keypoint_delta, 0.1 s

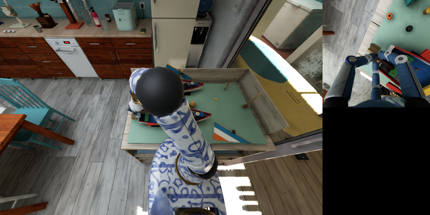R -174 625 364, -28 96 0, 96 28 -2, 10, tips 0 -9 144, 13 6 146, -14 6 145. Base. Head 0 57. Camera 1594, 0 84 55, 100 0 0

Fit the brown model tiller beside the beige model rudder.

R500501500509503500490498500t500503498i488498495m511498495 B500500500
